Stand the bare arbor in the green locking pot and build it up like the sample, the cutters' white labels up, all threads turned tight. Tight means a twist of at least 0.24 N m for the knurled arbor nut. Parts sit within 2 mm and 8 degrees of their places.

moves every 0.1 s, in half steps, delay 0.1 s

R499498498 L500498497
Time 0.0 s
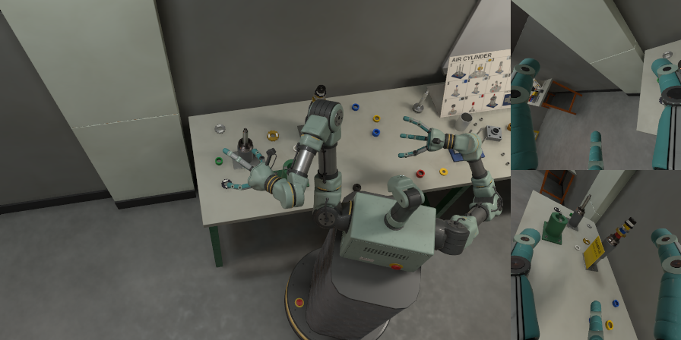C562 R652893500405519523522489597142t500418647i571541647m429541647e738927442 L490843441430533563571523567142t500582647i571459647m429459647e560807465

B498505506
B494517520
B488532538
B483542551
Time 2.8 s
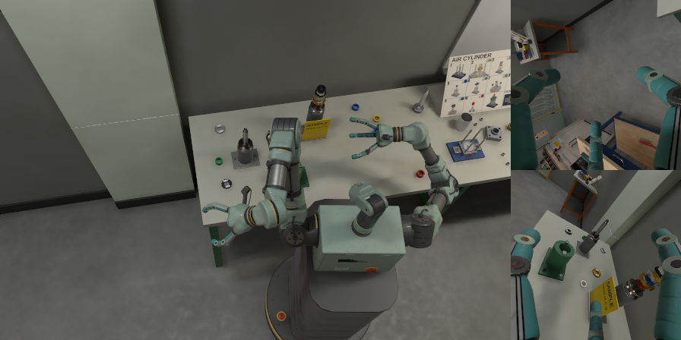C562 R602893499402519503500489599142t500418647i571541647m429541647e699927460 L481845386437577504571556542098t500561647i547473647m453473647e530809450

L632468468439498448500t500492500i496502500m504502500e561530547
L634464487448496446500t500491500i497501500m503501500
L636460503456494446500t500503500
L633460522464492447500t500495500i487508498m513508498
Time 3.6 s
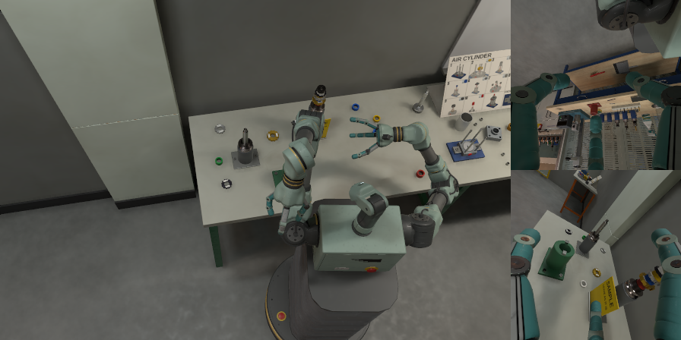C562 R603893499402519503500489599142t500418647i571541647m429541647e699927460 L531832391496590458595517528079t500550646i541477647m460477647e550823466

L596476598494480458500e499558546
L585482609500478463500e450562554
L570488617502476466500e413564554
L556498620506476471500e359564544
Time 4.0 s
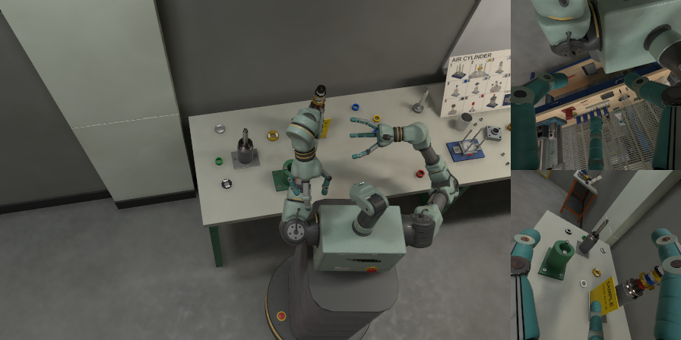C562 R603893499402519503501489599142t500418647i571541647m429541647e699927460 L551828414526586457591494541080t500548646i541476647m459476647e545834474

L543506620508478477500e312558521
L532514625510478480500e285546491
L522520632513476483500e297532463
L511528638514474485500e326522444
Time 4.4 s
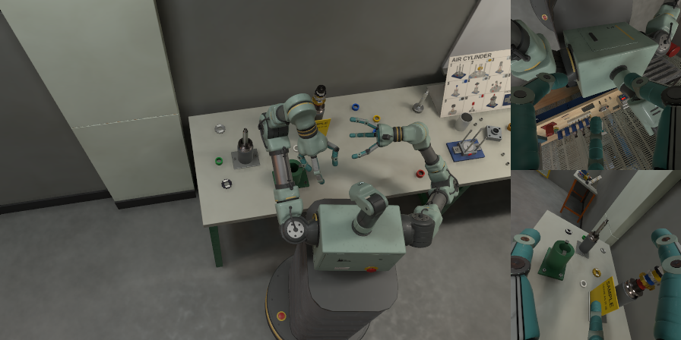C562 R602893499402519503500489599142t500418647i571541647m429541647e699927460 L558830435539585465584482551080t500548646i541476647m459476647e512842475

L501536638515474489500e358514438
L490542636515476494500e393512445
L479548631516478498500e419512453
L469556627514478502500e440516465
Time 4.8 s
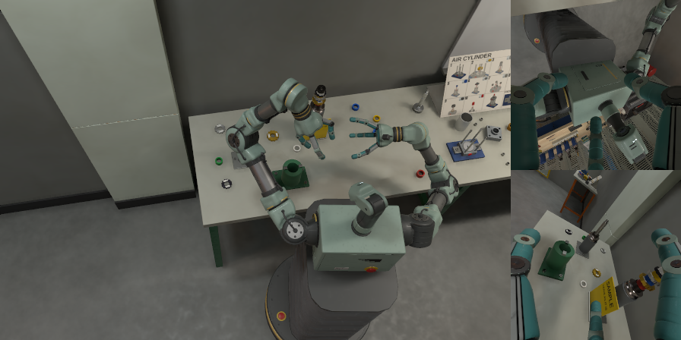C562 R602893499402519503500489599142t500418647i571541647m429541647e699927460 L558838461547585478575474561080t500548646i541476647m459476647e491844465

L459560624515478507500e455520476
L449566617514478509500
L443570608514480512500
L434574600511482515500
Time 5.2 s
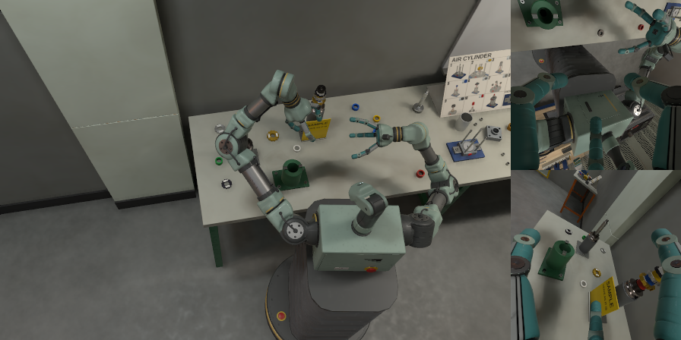C562 R602893499402519503500489599142t500418647i571541647m429541647e699927460 L549850484545589492568472568080t500548646i541476647m459476647e483848461

L428576592510484517500
L420580583510486520500
L415582577508486521500
L410584566505488524500
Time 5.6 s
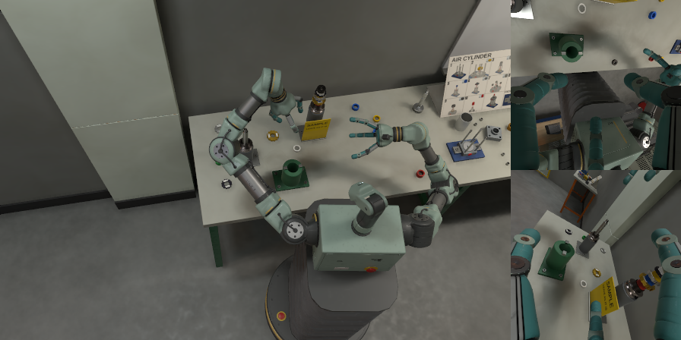C562 R602893499402519503500489599142t500418647i571541647m429541647e699927460 L534866501535594500564476573080t500548646i541476647m459476647e477852458

L406586558503488525500
L402588549502490526500
L399588541500492527500
L395588532498492528500
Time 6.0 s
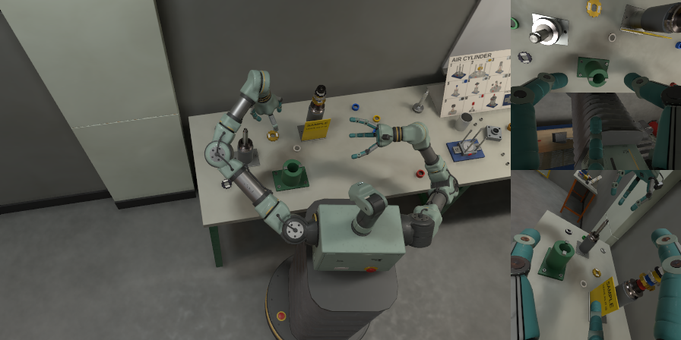C562 R602893499402519503500489599142t500418647i571541647m429541647e699927460 L516883511519598502562486577080t500548646i541476647m459476647e473856455

L396586524498494528500
L406582514499496526500
L423576507497498522500
L452572503498498514500
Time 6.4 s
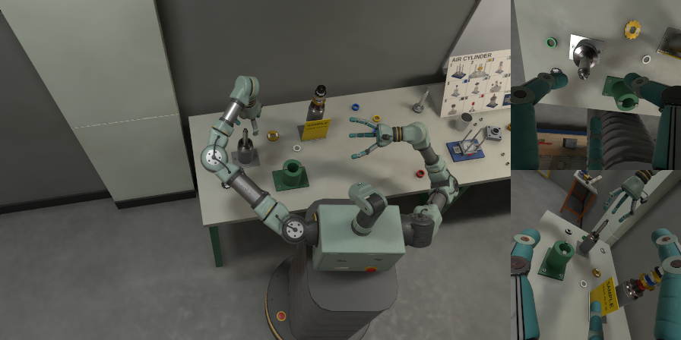C562 R602893499402519503500489599142t500418647i571541647m429541647e699927460 L497899515503600501561497579080t500548646i541476647m459476647e469861453

L480570500
L498564497
L503556498
L503536498
